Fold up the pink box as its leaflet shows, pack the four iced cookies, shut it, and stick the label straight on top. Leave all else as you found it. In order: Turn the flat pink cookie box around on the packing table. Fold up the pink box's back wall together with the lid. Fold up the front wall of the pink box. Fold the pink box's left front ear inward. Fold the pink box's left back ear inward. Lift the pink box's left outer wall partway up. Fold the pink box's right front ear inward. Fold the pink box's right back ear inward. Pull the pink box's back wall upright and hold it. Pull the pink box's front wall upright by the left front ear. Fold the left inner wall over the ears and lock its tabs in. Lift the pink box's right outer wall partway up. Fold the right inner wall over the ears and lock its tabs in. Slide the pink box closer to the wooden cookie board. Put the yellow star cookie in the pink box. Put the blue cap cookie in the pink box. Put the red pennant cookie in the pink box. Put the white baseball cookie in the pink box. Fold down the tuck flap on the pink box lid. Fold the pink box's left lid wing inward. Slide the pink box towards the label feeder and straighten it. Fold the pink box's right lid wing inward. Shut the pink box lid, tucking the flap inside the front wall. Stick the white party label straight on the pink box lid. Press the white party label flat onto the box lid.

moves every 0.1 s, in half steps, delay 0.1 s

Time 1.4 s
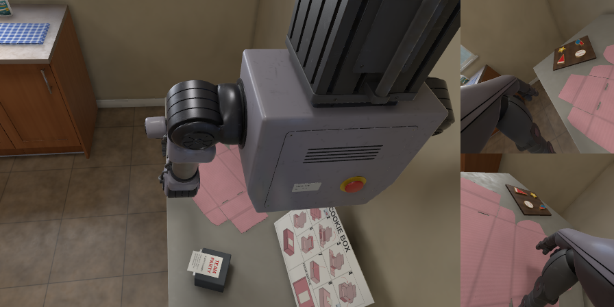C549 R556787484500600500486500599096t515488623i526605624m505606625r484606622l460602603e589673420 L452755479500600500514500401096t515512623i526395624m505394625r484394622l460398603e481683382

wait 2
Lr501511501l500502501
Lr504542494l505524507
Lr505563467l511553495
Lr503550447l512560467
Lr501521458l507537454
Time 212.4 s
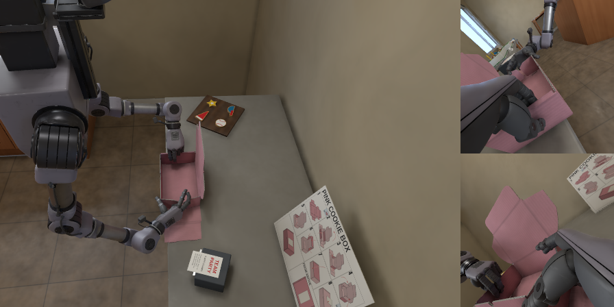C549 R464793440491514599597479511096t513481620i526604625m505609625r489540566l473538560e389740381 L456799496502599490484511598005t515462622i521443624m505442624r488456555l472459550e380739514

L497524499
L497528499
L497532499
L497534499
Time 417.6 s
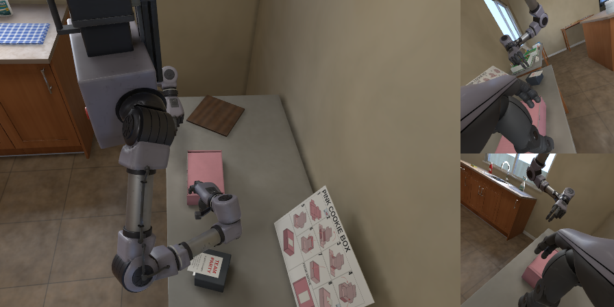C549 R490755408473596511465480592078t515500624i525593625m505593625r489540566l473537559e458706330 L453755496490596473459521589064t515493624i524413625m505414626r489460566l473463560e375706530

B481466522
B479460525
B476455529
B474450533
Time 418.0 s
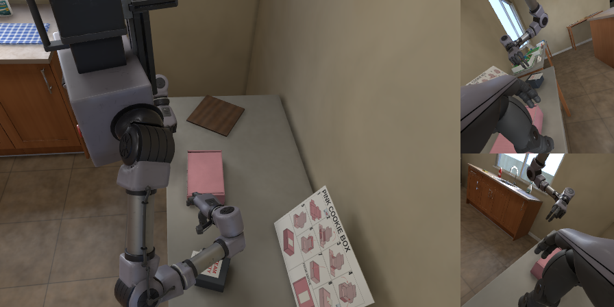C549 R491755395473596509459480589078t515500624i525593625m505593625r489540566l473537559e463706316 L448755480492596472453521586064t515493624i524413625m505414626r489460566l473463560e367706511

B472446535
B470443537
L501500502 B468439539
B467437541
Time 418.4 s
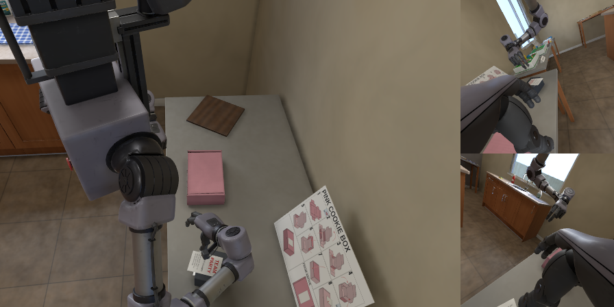C549 R493755375472596506450480584078t515500624i525593625m505593625r489540566l473537559e473706294 L441754455495596472444521580064t515493624i524413625m505414626r489460566l473463560e358706478

B467437541
B468437541
B468437541
B468438540
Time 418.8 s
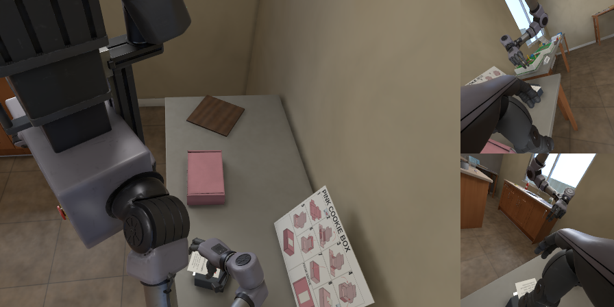C549 R498755351471596503440480577078t515500624i525593625m505593625r489540566l473537559e489706269 L437755425498596471435521573064t515493624i524413625m505414626r489460566l473463560e352706438

B468440539
B471445536
B473448534
B474451532
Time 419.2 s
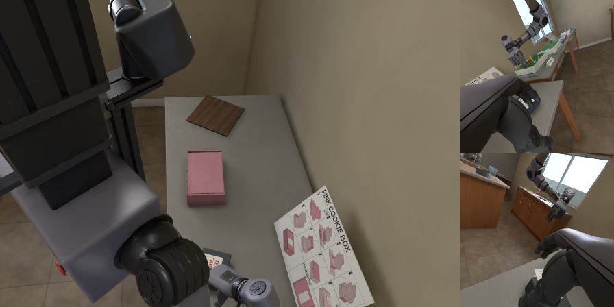C549 R505755331471596500431480570078t515500624i525593625m505593625r489540566l473537559e506706248 L436755397502596471427521565064t515493624i524413625m505414626r489460566l473463560e350706400

B477457528
B480463524
B483469521
B486475517
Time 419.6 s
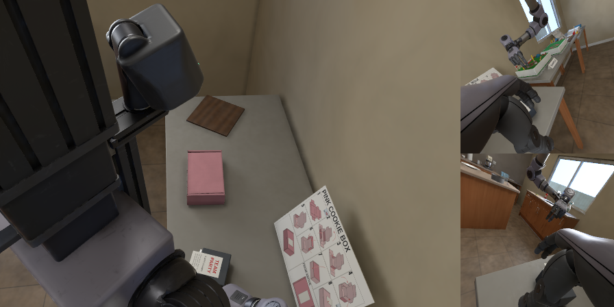C549 R512755317471596497426480564078t515500624i525593625m505593625r489540566l473537559e520706233 L438755377504596472422521559064t515493624i524413625m505414626r489460566l473463560e352706371

B490482512
B494488507
hold
hold
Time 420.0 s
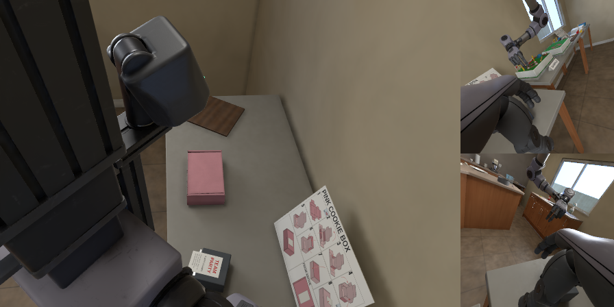C549 R515755311471596496424480562078t515500624i525593625m505593625r489540566l473537559e527706227 L439755369505596472420521556064t515493624i524413625m505414626r489460566l473463560e353706358

hold
hold
hold
hold
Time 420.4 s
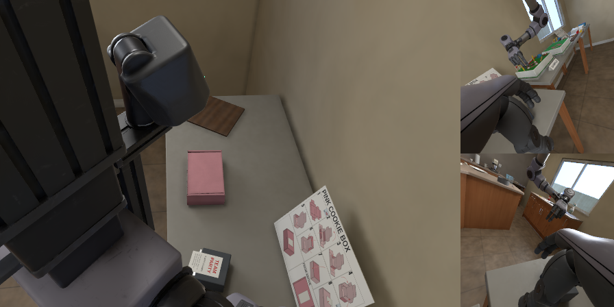C549 R515755312471596496424480562078t515500624i525593625m505593625r489540566l473537559e527706227 L439755369505596472420521556064t515493624i524413625m505414626r489460566l473463560e354706358

hold
L523504505501490490500t500497500i500504501m500504500
L549508510500480479500t500493500i499508501m500507500
L559510511501474477500t500490500i499511500m500510500
L560510513501474477500t500489500i499511500m500511500
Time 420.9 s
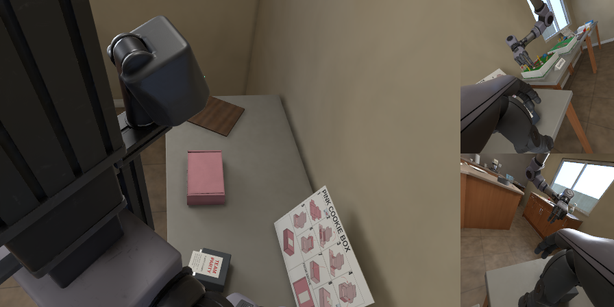C549 R515755312471596496424480562078t515500624i525593625m505593625r489540566l473537559e527706227 L444755370514595472418526551058t515490625i524417626m505418626r489460566l473463560e356708355

L559510511501474477500t500490500i499505500m500506500
L559512511500474475500t500497500i500505500m500506500
L559512511502474474500t500497500i500504500
L559512511503476476500t500498499i500504499m500503499
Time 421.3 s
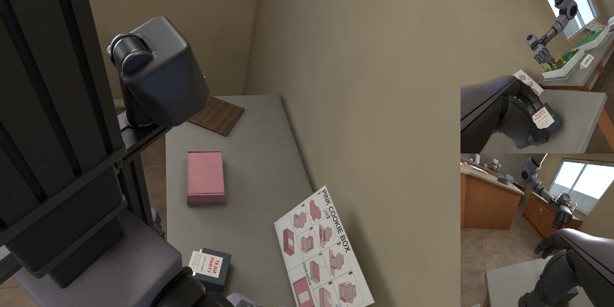C549 R515755312471596496424480562078t515500624i525593625m505593625r489540566l473537559e527706227 L458758373535591477416541534037t515479625i523427626m505428626r489460566l473463560e363714345

L558510510501476477500t501488498i499507499m500506498r500500498l500499498
L555510509502476478500t500498500i500500499m500500499r500501500l500499500
L535506506501484486500i500498500m500498500
Lm500497501r500500501l500500501
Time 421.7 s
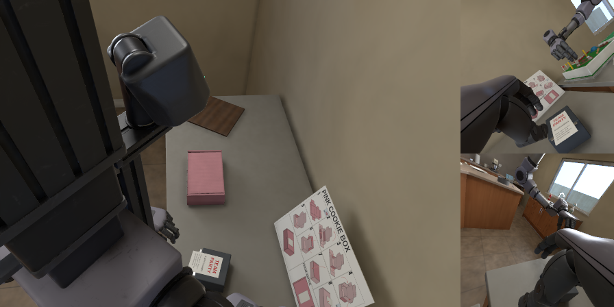C549 R515755312471596496424480562078t515500624i525593625m505593625r489540566l473537559e527706227 L471760376554583486419556520024t516472623i522433625m505433624r489460565l473462558e373719335

L499500503
Lt500501500
L499504498499500498500
L496528497497500486500
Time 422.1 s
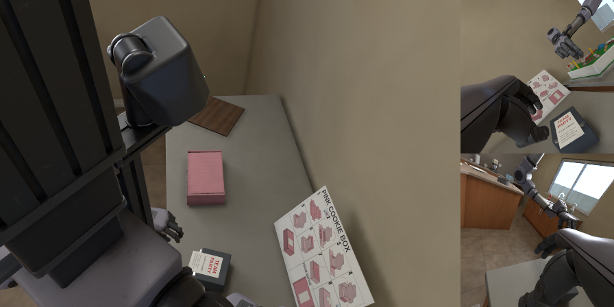C549 R515755312471596496424480562078t515500624i525593625m505593625r489540566l473537559e527706227 L473760376556582487420557518031t515476624i523430625m505430625r489460566l473462559e375720333

L492554498495498473500
L492566498494498467500
L492568498493500465500
L493566499494500467500
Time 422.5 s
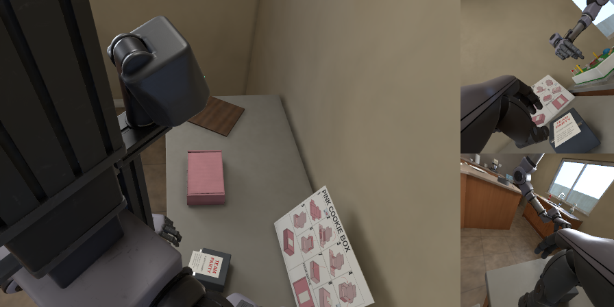C549 R515755312471596496424480562078t515500624i525593625m505593625r489540566l473537559e527706227 L472769376569571485431571515031t515476624i523430625m505430625r489460566l473462559e381722332

L495568498495498471500
L504564495497498477500
L513560495497500486500
L524550494499502494500
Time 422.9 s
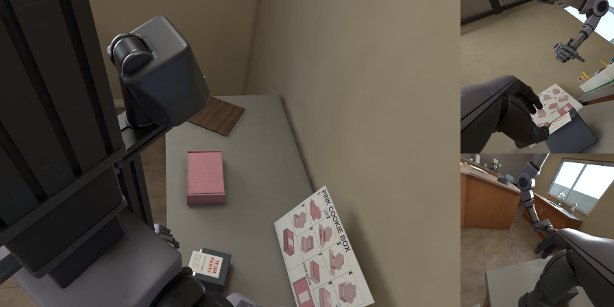C549 R515755312471596496424480562078t515500624i525593625m505593625r489540566l473537559e527706227 L471782375584552483449585511031t515476624i523430625m505430625r489460566l473462559e393727338

L530540493
L535526493499500503500
L536512492
L536504492
